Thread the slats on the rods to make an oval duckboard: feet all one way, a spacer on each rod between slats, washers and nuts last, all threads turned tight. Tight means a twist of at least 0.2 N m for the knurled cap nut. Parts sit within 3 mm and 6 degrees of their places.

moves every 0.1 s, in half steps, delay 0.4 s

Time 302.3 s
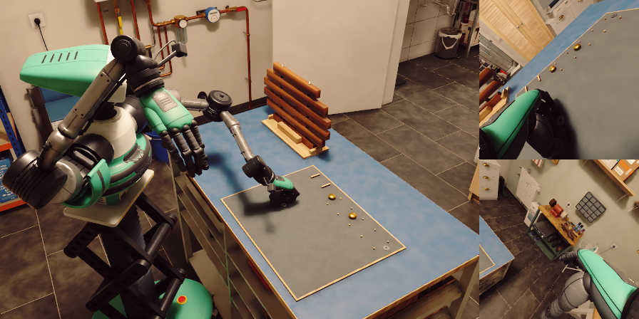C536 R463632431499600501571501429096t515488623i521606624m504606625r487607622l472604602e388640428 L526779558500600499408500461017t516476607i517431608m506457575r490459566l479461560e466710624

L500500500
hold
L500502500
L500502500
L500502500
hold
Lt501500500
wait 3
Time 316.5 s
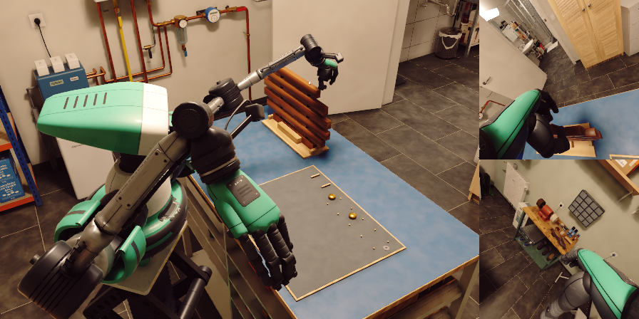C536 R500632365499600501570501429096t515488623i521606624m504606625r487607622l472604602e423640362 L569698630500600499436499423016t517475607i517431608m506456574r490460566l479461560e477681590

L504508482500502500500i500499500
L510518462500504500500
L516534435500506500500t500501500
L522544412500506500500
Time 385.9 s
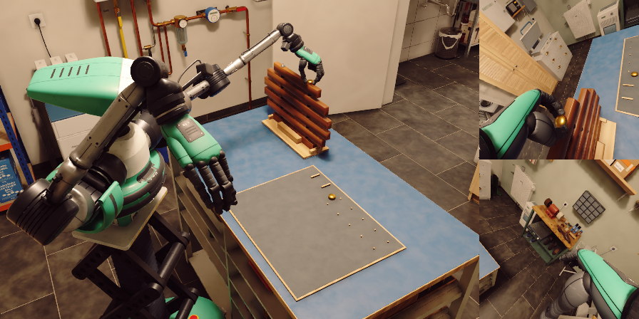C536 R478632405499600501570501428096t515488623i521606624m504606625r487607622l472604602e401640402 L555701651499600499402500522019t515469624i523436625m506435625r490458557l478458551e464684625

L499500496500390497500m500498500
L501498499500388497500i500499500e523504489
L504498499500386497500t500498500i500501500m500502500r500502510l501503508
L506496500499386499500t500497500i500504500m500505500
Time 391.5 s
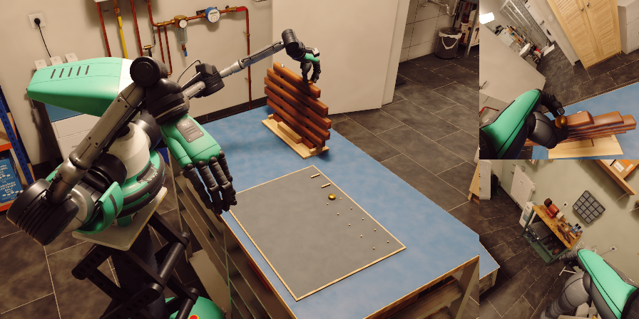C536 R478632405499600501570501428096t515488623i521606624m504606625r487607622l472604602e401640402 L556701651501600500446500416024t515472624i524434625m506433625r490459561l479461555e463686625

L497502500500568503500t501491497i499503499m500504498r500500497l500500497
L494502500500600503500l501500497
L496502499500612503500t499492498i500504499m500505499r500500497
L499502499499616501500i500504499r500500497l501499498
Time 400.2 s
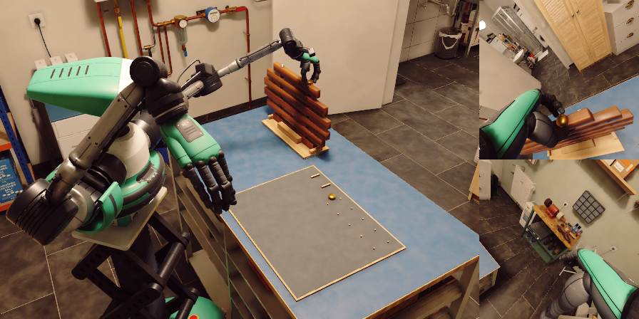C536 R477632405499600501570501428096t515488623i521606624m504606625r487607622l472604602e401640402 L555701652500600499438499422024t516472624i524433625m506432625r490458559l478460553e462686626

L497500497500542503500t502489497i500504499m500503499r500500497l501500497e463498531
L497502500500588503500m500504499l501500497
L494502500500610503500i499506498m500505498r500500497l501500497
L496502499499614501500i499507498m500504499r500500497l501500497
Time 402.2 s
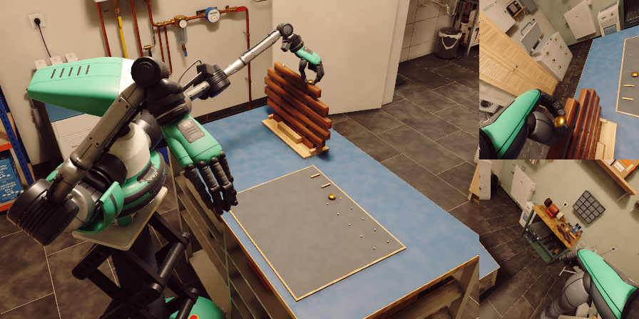C536 R478632405499600501570501428096t515488623i521606624m504606625r487607622l472604602e401640402 L555701651500600500402500522017t517468624i524437625m506434625r490458556l478458551e464685625

L500502497499420499500t500504500i500496500m500496500
L499502496499402499500t500504500m500498500
L500500494499396499500
L503498497499396499500t499502500m500501500r500501502l501500501e528510483
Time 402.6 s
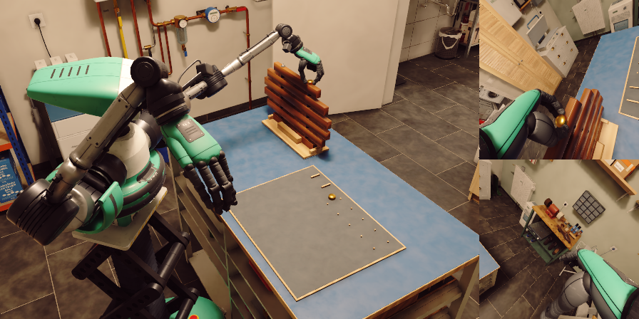C536 R478632405499600501570501428096t515488623i521606624m504606625r487607622l472604602e401640402 L555701652500600500400500503022t517470624i524434625m506432626r490459556l478459551e460685628

L504498499499396499500r500501506l501501503
L504496501499394499500t498501500l501501506
L503496500500398500500
L500496497500428500500t499501500r500500502
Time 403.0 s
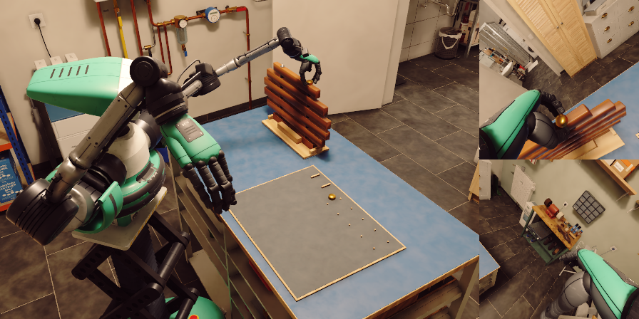C536 R477632405499600501570501428096t515488623i521606624m504606625r487607622l472604602e401640402 L555701651500600499423500436029t517474624i524431625m506430626r490459557l478459551e458686629

L499498496501464501500r500500502l500500502
L497500500501486501500r500500502
Lr500500502l500500502
Lr500500502
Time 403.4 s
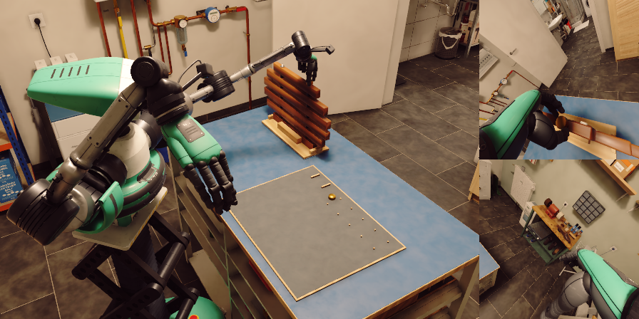C536 R478632405499600501570501428096t515488623i521606624m504606625r487607622l472604602e401640402 L556701651501600499479500402029t516475624i524431625m506430626r490460563l479460557e472687618

hold
hold
hold
hold
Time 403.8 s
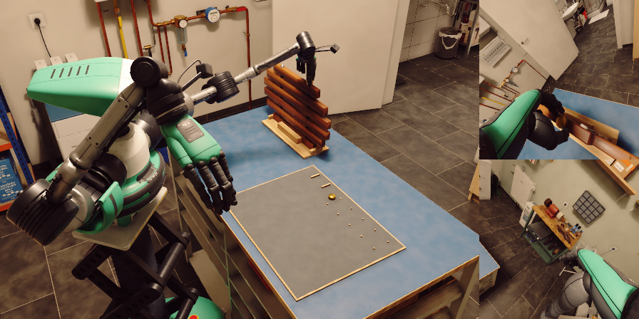C536 R477632405499600501570501428096t515488623i521606624m504606625r487607622l472604602e401640402 L555701651501600500485500401030t515475624i524431625m506430626r490460565l478461559e473687617

L499500499
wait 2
L500498500
hold
L500498500500502500500t500496500i500504500m501506499
L500500500500504500500t500491500i500509500
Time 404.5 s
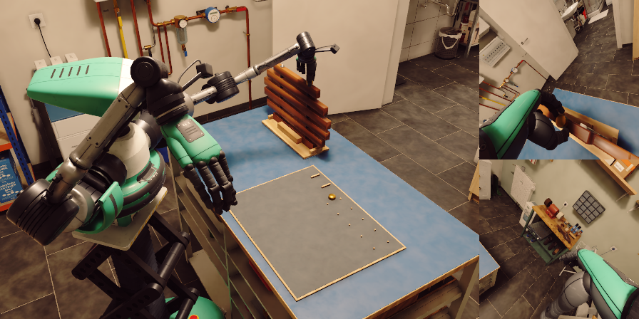C536 R478632405499600501570501428096t515488623i521606624m504606625r487607622l472604602e401640402 L555701651500600500485500401030t515475624i524431625m506430626r490460566l478460559e473687617

L500500500500506500500t500491500i500509500m500505500
L500500500500506500500t500497500i500504500m500499500
L500500500500504500500t500497499i499501499m500503499
L499500499500504500500t501484494i498507497m500509496r500500498l500500498
L499500499500512500500t503472489i497513495m499514494r500500497
L499498499500524500500t503469486i497516494m499516493l501500497
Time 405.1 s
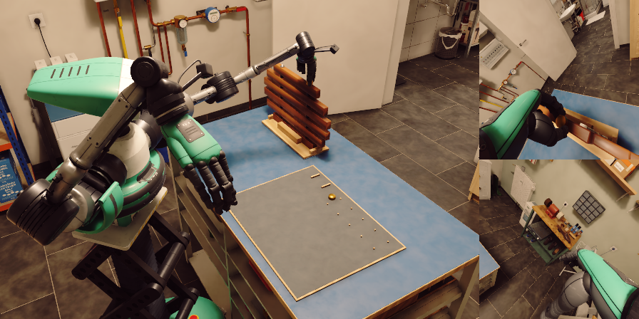C536 R477632405499600501570501428096t515488623i521606624m504606625r487607622l472604602e401640402 L555701651500600500481500402019t516470625i525438626m506434626r490460566l478460559e473687618

L497498500500532500500t502470487r500500497
L499498499500536500500t501471487i498516494r500500497l501499498
L499498499500536500500l501499498
L499498499500536500500t498471487i498517494r500500497l500500498e470490524
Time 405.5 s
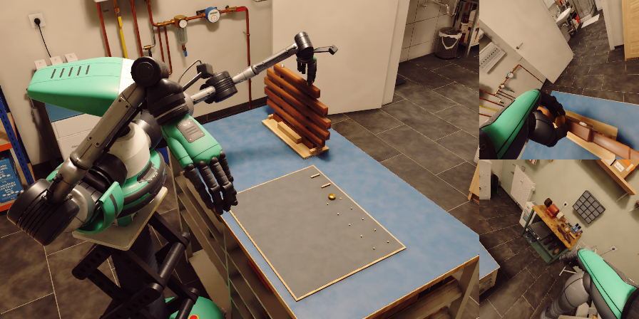C536 R478632405499600501570501428096t515488623i521606624m504606625r487607622l472604602e401640402 L555701651500600500472500404016t517468624i523438625m506436624r490460563l478460557e470688620

L500498500499536501500l500500498
L501500499499536501500
L500500497500532500500t495472488i497516494r500499498l500499498
L499500499500524500500
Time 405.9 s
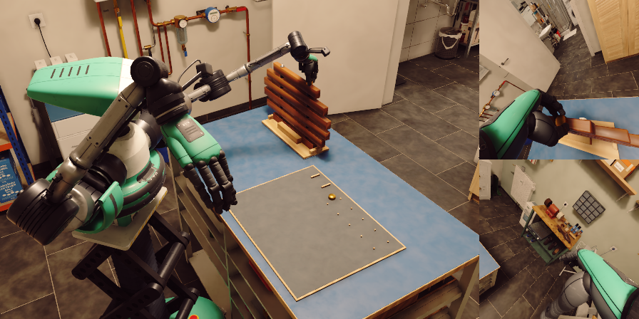C536 R477632406499600501570501428096t515488623i521606624m504606625r487607622l472604602e401640402 L555701651500600500449500414015t521467623i524438625m506437624r490460560l479460554e464687625

L500500500500516500500t494472488r500499498l500499498
L501500499500512500500
L501500499500512500500
L500500500497514500500t493473488r499498499
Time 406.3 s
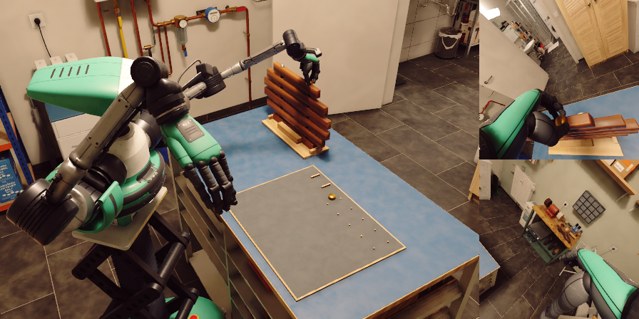C536 R477632405499600501570501428096t515488623i521606624m504606625r487607622l472604602e401640402 L555701651500600500432500427014t521467623i525439625m505437624r490459558l478459552e460686627

L500500500497514500500
L500500500500512500500t492473488i497515495
L500500500500512500500
L501500499500514500500t491472488
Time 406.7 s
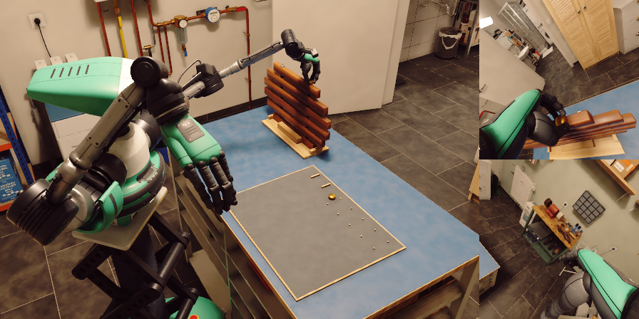C536 R477632405499600501570501428096t515488623i521606624m504606625r487607622l472604602e401640402 L555701651500600500426500433014t520467623i525439625m505437624r490458556l478459551e459686628

L500500500500514500500
L499500499500514500500t491473488i496513495
L500502500499518501500
L500502500499526501500t491475488i497512495m501514494
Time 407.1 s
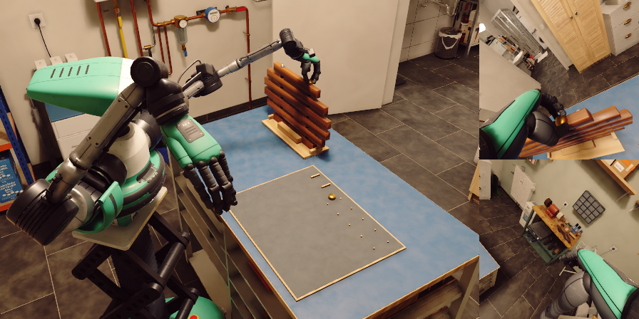C536 R477632405499600501570501428096t515488623i521606624m504606625r487607622l472604602e401640402 L555701651500600500421500439013t519467623i525440625m505437624r490457556l478458551e458685629

L500502500500528500500
L500500503500524500500
L500500503500516500500t494473488
L500500503500514500500
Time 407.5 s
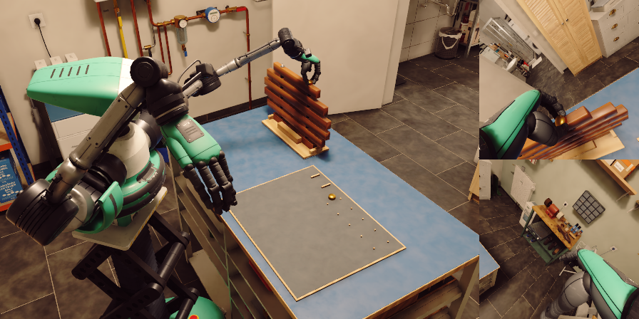C536 R477632405499600501570501428096t515488623i521606624m504606625r487607622l472604602e401640402 L555701651500600500414500450014t517467623i524440625m505436625r490457556l478458551e456685630

L499500501500512500500
L499500501500512500500t494472488m499516493
L499500501500518500500
L500500503499526501500
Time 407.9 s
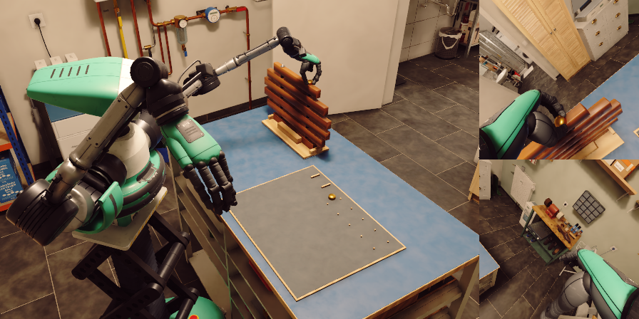C536 R478632405499600501570501428096t515488623i521606624m504606625r487607622l472604602e401640402 L555701651500600500408500462014t515467623i524441624m506435625r490457556l478458551e456684630

L499500504499528501500
Lm501517492
hold
hold
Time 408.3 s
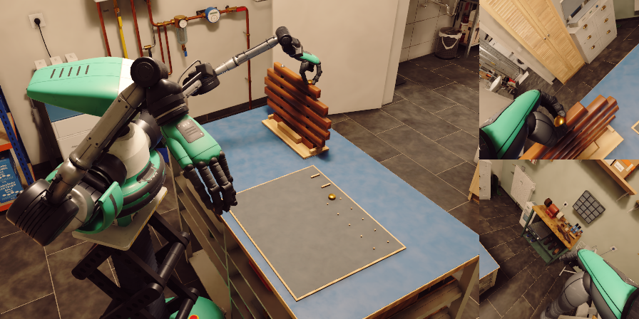C536 R477632405499600501570501428096t515488623i521606624m504606625r487607622l472604602e401640402 L555701651500600500404500473013t516467623i524441624m505435625r490457556l478458551e456684630

L499502501500498500500t496485494i498506498m500510496
L499502501500492500500t500498500i500501500m499501500
L499500501500488500500t500501500i500499500m499500500
L500502503500480500500t500501500i500498500m500499500
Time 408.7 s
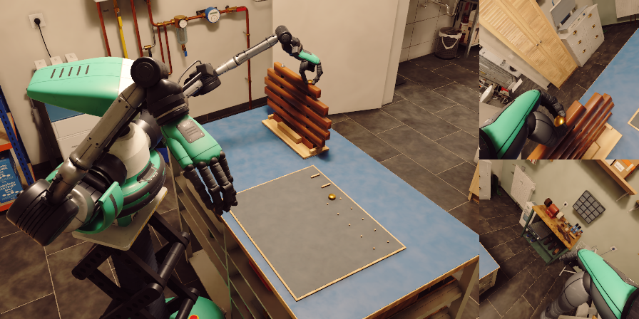C536 R478632405499600501570501428096t515488623i521606624m504606625r487607622l472604602e401640402 L555701651500600500402500480014t516467623i525441624m506435625r490457556l478458551e456684630

L500502503499450499500t499501500i500498500m500498500
L500502503499420499500t500502500i500497500m500498500
L499500501500404500500t499506500i500494500m500496500r500501502l500501501
L501498499500400500500t499507500i499493500m501497500r500502506l501502505
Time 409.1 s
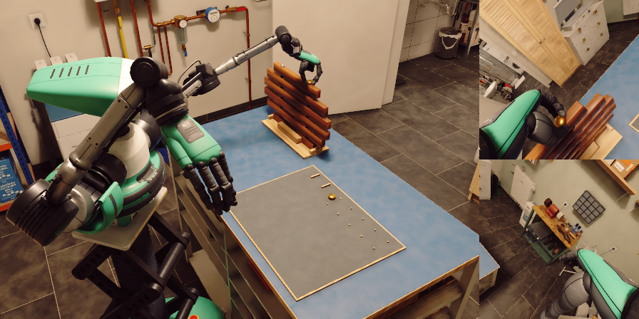C536 R477632405499600501570501428096t515488623i521606624m504606625r487607622l472604602e401640402 L555701651500600500404500471017t516469624i525439624m505433625r490457556l478458551e456684630

L504498499499398499500t499505500i498493500m501500500r500501505l500501504e573512449
L504496499501404499500t500502501i499498501m501501500r500501503l500501503
L503496497503436500500r500500502l500500502
L499496496501468501500r500500502
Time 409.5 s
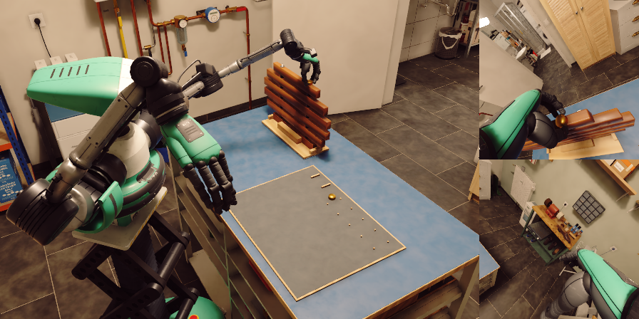C536 R477632406499600501570501428096t515488623i521606624m504606625r487607622l472604602e401640402 L555701652500600499440499420028t515474624i525433625m505430625r490459558l478460553e462687626

L497498500r500500502l501500502
Lr500500502
Lr500500502l500500502
Lr500500502l500500502
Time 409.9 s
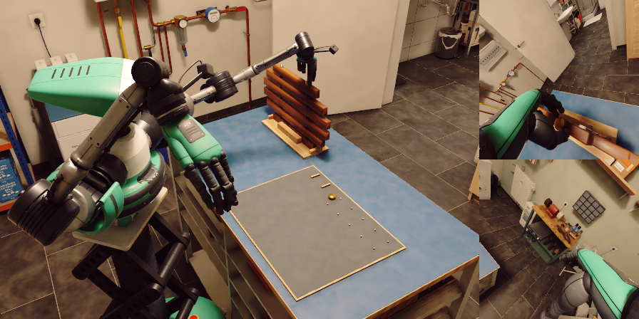C536 R478632405499600501570501428096t515488623i521606624m504606625r487607622l472604602e402640402 L555701651501600500483500401031t515476625i524431626m506430625r490459562l478460556e473687618

hold
Lr500501501
Lt500494500i500506500m500506500
L499500499500504500500m500510500
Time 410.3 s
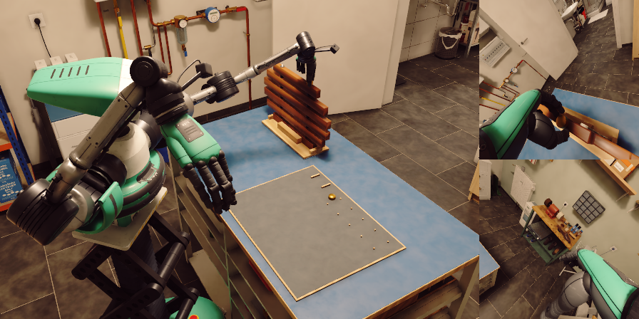C536 R477632405499600501570501428096t515488623i521606624m504606625r487607622l472604602e401640402 L555701651500600500484500401031t515476625i524431626m506430625r490459565l478461559e473687617

L500500500500506500500t500494500i500506500m500505500
L500500500500506500500t500495500i500506500m500500499
L501500499500504500500t500493498i499504499m500504498
L499500499500506500500t502481494i498509497m500511496r500499498l501500498
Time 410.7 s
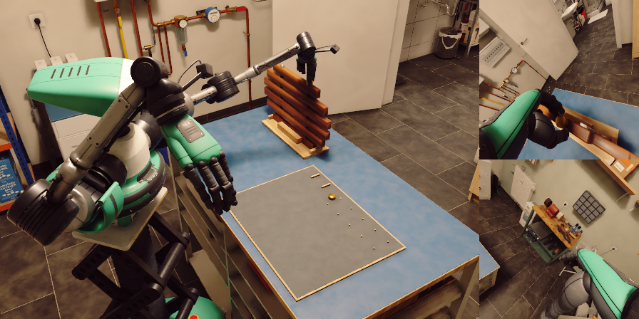C536 R477632405499600501570501428096t515488623i521606624m504606625r487607622l472604602e401640402 L555701651500600500483500401022t515472625i524435626m506435626r490460566l478461559e473687617

L499500499500512500500t503474489i498512495m499516494r500500497
L499500499500524500500t502480492i498510496m499512495r500500497l501500497
L499500499500532500500r500500497
L499498499500536500500t500480492m500512495r500500497l501500498
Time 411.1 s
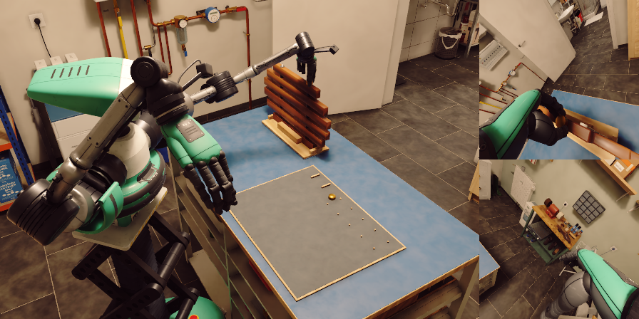C536 R478632405499600501570501428096t515488623i521606624m504606625r487607622l472604602e401640402 L555701651500600500479500402017t515469625i524438626m506436625r490460565l478461559e472687618

L499498499500536500500t499479493r500500497l500500498
L499500499499536501500t498478492i499512496r500500497l500500498
L499500499499536501500t497475490i499514495m500513495l500500498
L501500499500536500500t496472488i498516494m500514494r500499497l500499498
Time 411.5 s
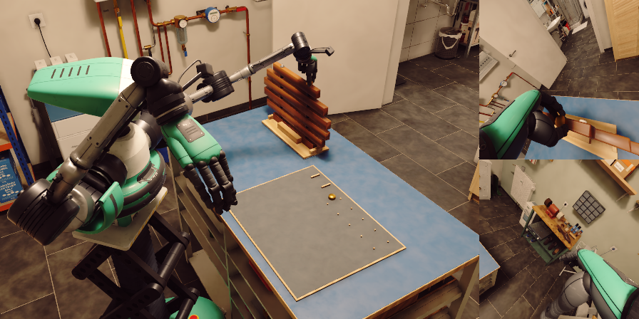C536 R477632406499600501570501428096t515488623i521606624m504606625r487607622l472604602e401640402 L555701651500600500460500408016t518468624i523438625m505437625r490460562l479460556e467688622

L501500499500536500500t495470487i497517494l500499498
L500500500500536500500i497515494m500515493
L499500499499536499500t494472487r500499499l500499499
L500500500499536499500t492473488i498513495l500499499
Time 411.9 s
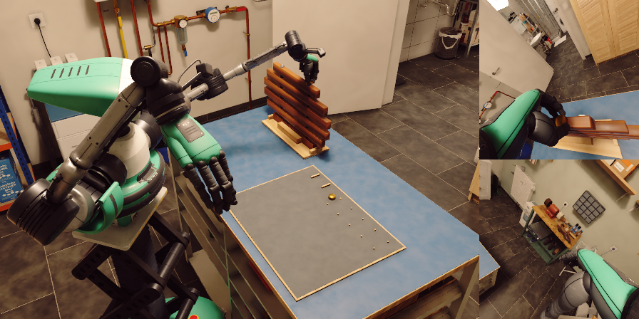C536 R477632405499600501570501428096t515488623i521606624m504606625r487607622l472604602e401640402 L555701651500600500438500421014t520467624i524439625m505438625r490460558l479460553e462687626

L499500501499532501500t491475489r500499499
L499500501499522501500
L499500501500516500500t490476489i498511495m502513494r499498499
L500500500500512500500t489477490i498511496
